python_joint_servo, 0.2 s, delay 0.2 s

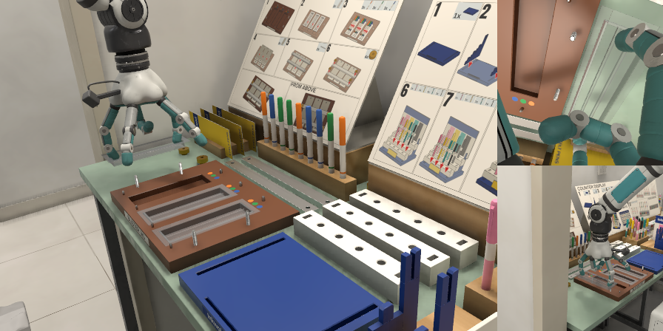R joints -6 10 126 -5 44 -44, 465 30 82, 0 -6 -100, 59 80 -5, 121, tips 0 -119 127, 62 -21 147, -13 -17 94, -39 53 147, -111 -36 129. Torso joints 571. Base. Camera 205 -822 392, 45 81 -39, 85 -52 -9
arm.servo_j([-0.109, 0.176, 2.205, -0.086, 0.772, -0.766])
arm.gripper.move(0.121)
arm.move_thumb(0.000, -0.119, 0.127)
arm.move_index(0.062, -0.021, 0.147)
arm.move_middle(-0.013, -0.017, 0.094)
arm.move_ring(-0.039, 0.053, 0.147)
arm.move_little(-0.111, -0.036, 0.129)
torso.move(0.571)
base.move(0.000, 0.000, 0.000)

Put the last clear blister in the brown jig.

arm.servo_j([0.097, 0.226, 2.208, -0.107, 0.705, -0.954])
arm.gripper.move(0.132)
arm.move_index(0.078, -0.031, 0.144)
arm.move_ring(-0.052, 0.064, 0.144)
arm.move_little(-0.112, -0.036, 0.129)
